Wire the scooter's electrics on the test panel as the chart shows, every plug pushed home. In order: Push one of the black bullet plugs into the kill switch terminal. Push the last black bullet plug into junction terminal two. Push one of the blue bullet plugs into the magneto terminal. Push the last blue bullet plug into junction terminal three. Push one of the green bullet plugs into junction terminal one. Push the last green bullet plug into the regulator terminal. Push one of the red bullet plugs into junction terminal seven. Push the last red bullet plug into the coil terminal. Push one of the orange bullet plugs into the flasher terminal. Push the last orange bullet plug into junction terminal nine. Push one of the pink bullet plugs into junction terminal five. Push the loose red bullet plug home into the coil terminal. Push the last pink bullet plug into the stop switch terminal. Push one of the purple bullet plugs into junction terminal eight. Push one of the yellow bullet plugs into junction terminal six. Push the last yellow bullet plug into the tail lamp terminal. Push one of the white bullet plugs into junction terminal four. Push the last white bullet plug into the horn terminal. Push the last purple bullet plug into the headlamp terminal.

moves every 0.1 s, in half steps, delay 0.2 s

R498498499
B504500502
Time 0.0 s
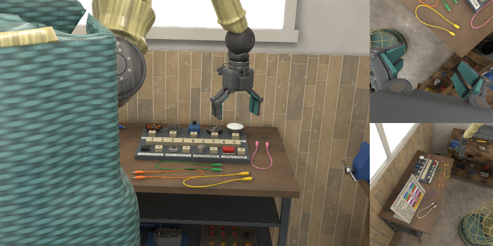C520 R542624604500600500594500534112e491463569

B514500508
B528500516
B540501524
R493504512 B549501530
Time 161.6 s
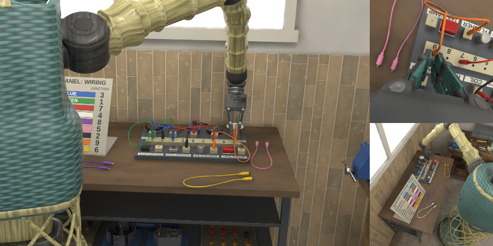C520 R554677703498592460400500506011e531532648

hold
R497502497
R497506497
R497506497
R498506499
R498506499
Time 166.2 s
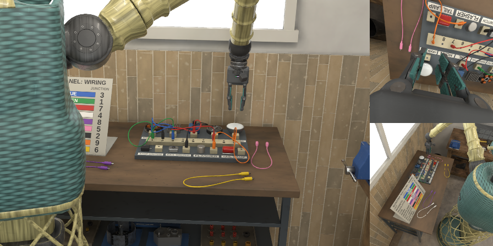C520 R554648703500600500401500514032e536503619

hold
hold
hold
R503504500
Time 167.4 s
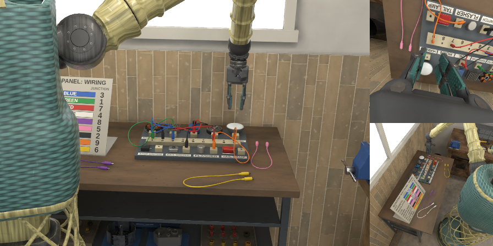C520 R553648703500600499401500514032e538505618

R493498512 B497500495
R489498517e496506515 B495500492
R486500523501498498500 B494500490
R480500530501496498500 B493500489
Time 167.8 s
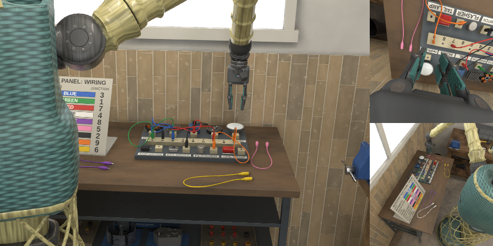C520 R554648703500600499401500515032e539506617

R472498539500496500500 B491500487
R467498546502496501500 B490500486
R466496550502494501500 B490500484
R461498556500494500500e484516544 B489500482
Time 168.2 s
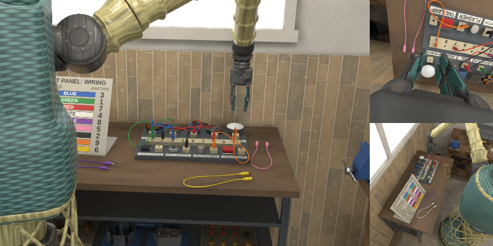C520 R557648701500600499401500516032e540508614

R459500562501494498500e480516551 B488500481
R453498565501494498500e480518551 B487500480
R451496568502492501500e479522553 B486500479
R448496571502492501500 B486500479
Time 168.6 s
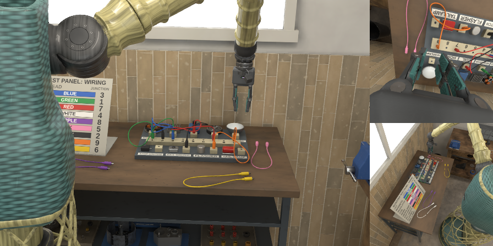C520 R559648699500600499401501517032e541510611

R447498576501492498500 B486500478
R446500577501492498500 B486500477
R446500577502492501500 B486500477
R446500577502492501500 B486500478
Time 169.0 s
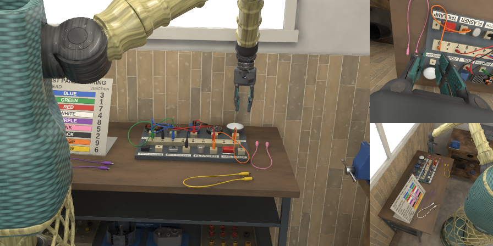C520 R560648698501600499402501517032e540512607

R447500579502492501500 B486500478
R449502577502490501500e463520563 B486500478
R453502575500490500500e464520559 B487500479
R451502574501492498500e465518554 B488500481
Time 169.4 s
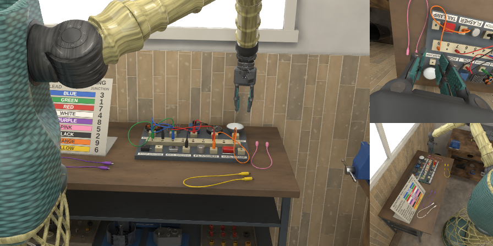C520 R560648697500600499402500518032e539517604

R452502570503494500500e466518553 B489500482
R449498567502492501500 B490500483
R453496560500492500500 B490500485
R457496555501494498500 B491500486
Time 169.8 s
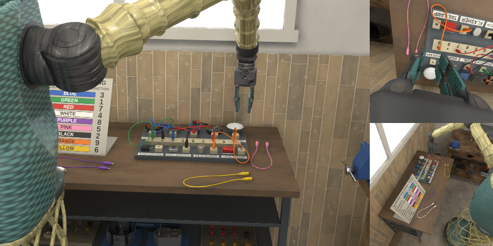C520 R560648698500600500402500517032e535522603

R460498550501494498500 B493500488
R466500544500494500500 B494500490
R469502540502496501500 B495500492
R473500529502496501500 B497500495
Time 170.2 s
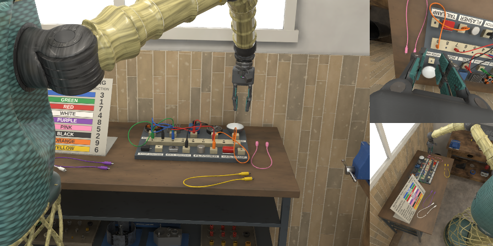C520 R558648700500600499401500516032e532525602

R476496522 B498500497
R480496517501498498500
R487500510
R489500507500498500500
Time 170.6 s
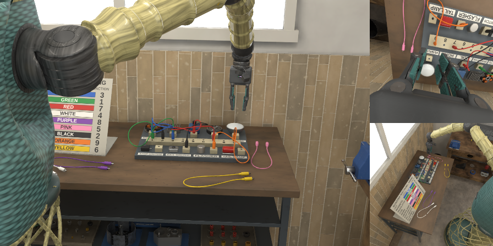C520 R556648702500600500401500515032e530528602

R493500505
hold
hold
R498498499503500500500
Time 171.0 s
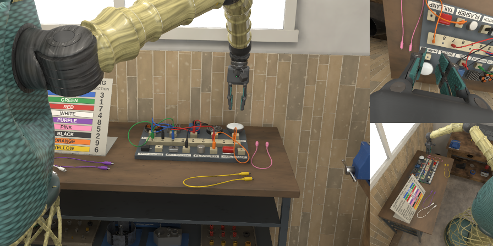C520 R554648704500600500401500514032e529528604

R503504497513500497500
R508510496522500495500
R516516493536498494500
R519522490549498491500
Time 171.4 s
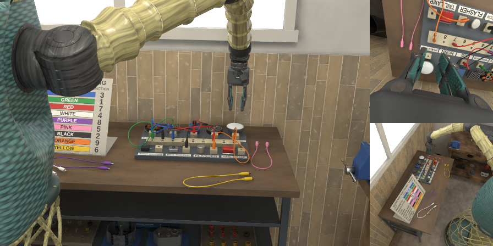C520 R555649704501600506401500514032e530527602

R520528488556498492500
R522530490556496495500
R523534491556496495500
R528538492556496495500
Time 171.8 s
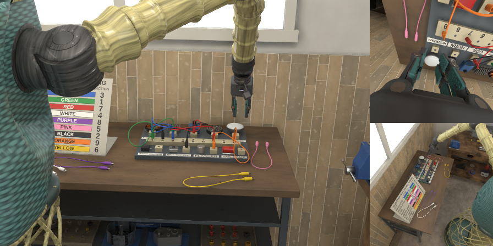C520 R559655702506591541401501512032e538523590

R530542492555494497500e528546482
R536548491555494497500e547584469
R550558490554494498500e537600484
R557566491550492500500e514606514
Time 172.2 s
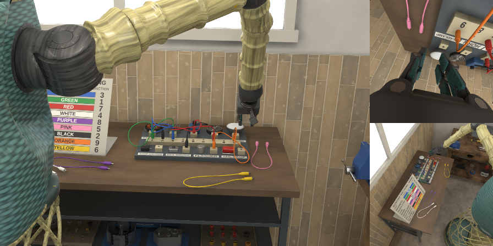C520 R565663700507568573400500509032e544528585

R545560493535492498500e509594511
R529544496518494497500e511574499
R517520496510496498500e507542495
Re500516500
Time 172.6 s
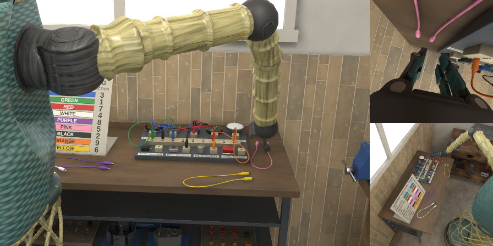C520 R576677699503543590400499503032e549549585

hold
hold
hold
hold
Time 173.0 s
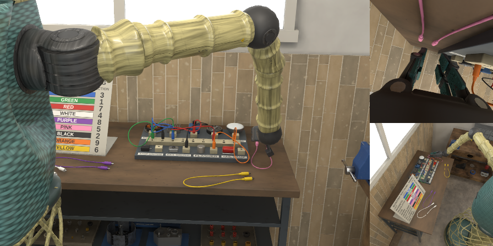C520 R577678698502541591400500502032e550554585

hold
R504500498
hold
R497496500
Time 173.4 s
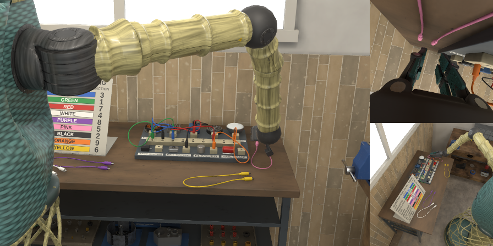C520 R577678698502541591400500502032e549554585

hold
hold
R497506516500492500493
R500518531500484500500
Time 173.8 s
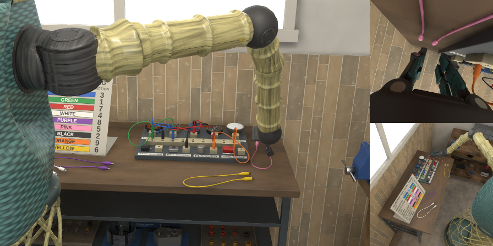C520 R577678698502540591400500502032e550554584

R499524538500480500500
R499522536500482500500
R495518525500490500500
R495516512
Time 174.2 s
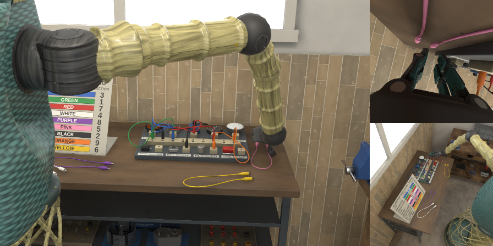C520 R577682705491541591401500490025e546560590

R496510505
hold
hold
hold
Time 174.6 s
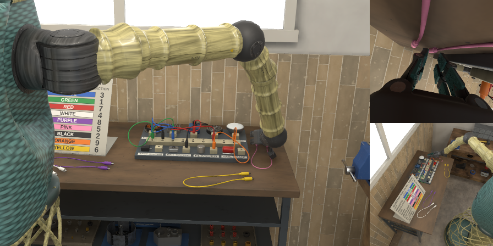C520 R577685708488541591401499487025e543566594

hold
hold
hold
R500496500
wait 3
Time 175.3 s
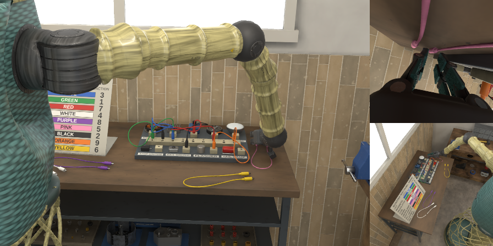C520 R577685708488541591401500487025e543566594

R497502500
R497506500
R498510499
R498510499
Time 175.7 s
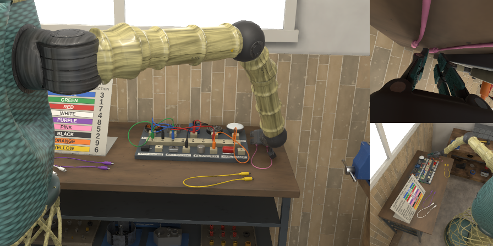C520 R577685708488541591401500487025e543566594

R498510499
R498498499
hold
hold
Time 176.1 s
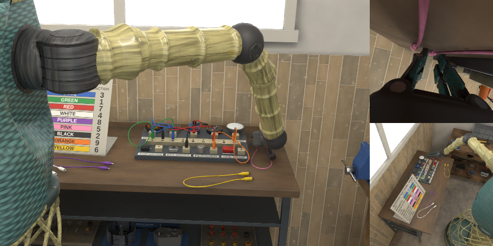C520 R577686708488540591401500487025e543568595

hold
hold
hold
R499500502498498499475
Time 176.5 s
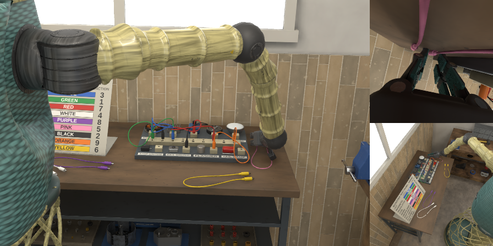C520 R577686707488540591401500487025e543567594

R500500503
hold
hold
hold
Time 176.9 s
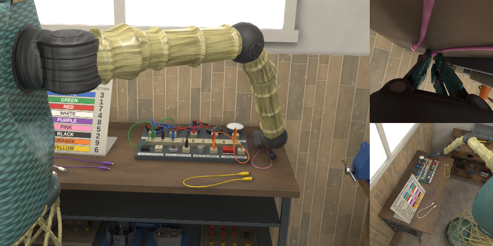C520 R577686708488541590401500487011e543567595

hold
hold
R498472499
R496444499
R490418499495504496500e521420465
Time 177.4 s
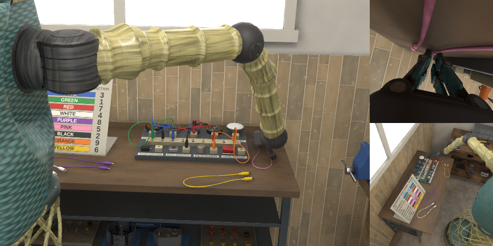C520 R577686708488541590401500487010e543567595

R483404499490508494500e519400461
R474406499484512492500e509392468
R463422500476516491500e493392481
R453438500472520490500e465388510
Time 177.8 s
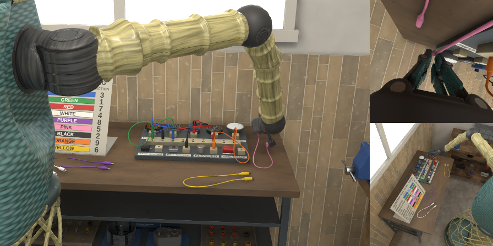C520 R576671708492544589400502490010e547551588

R447448498469520490500
R442460498468518491500
R439468498467516493500
R437472497467516493500
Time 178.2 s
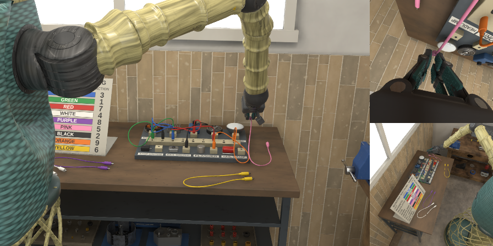C520 R567657707507560580400508503010e540528590

R426476495460518495500
R409484494452518499500
R397492495443516502500e410466545
R395498495441514505500e453492528
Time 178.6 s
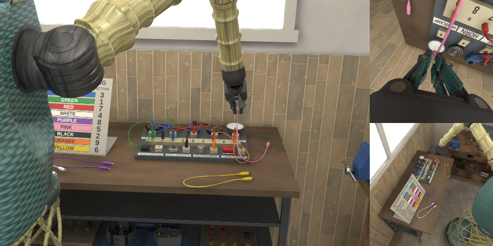C520 R553651706518577561402514512010e514508607

R404504496442510507500e486518520
R414514496447506510500e514544517
R426522498450504513500e520564522
R438530500456500515500e515576528
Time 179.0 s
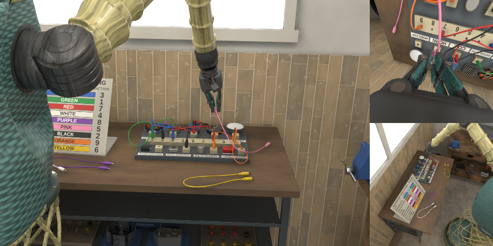C520 R532650705520595523403517516010e501505615

R448538500462498515500e518588528
R460542501464498515500e511592530
R473544501468498513500e506594531
R480544502471496512500e507598526
